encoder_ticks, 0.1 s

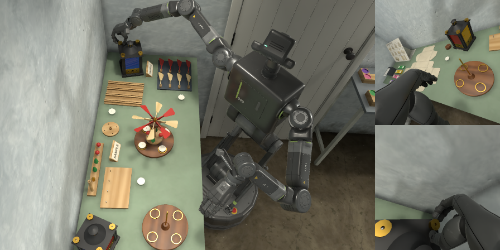R joints 43 108 -86 62 119 -25 9, 167 -856 178, 0 0 -100, 52 -86 0, 25, tips 14 28 124, 24 67 125, 6 67 124, -10 40 62, -21 40 56. L joints 55 39 -37 116 43 -103 45, 484 203 287, 0 0 -100, -100 0 0, 96, tips 15 12 123, 21 -106 124, 4 -106 125, -13 -107 122, -28 -104 102. Torso joints 363. Base. Camera 995 431 1521, -45 -37 -81, -74 67 10
2542,3278,1065,2752,3404,1758,2146,25,14,28,124,24,67,125,6,67,124,-10,40,62,-21,40,56,2678,2496,1630,3363,2541,881,2562,96,15,12,123,21,-106,124,4,-106,125,-13,-107,122,-28,-104,102,363,0,0,2048

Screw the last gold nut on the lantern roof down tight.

2776,3259,942,2662,3561,1659,1754,22,15,30,124,23,64,125,6,65,125,-10,40,66,-21,39,59,2678,2496,1630,3363,2541,881,2561,96,15,12,123,21,-106,124,4,-106,125,-13,-107,122,-28,-104,102,363,0,0,2048
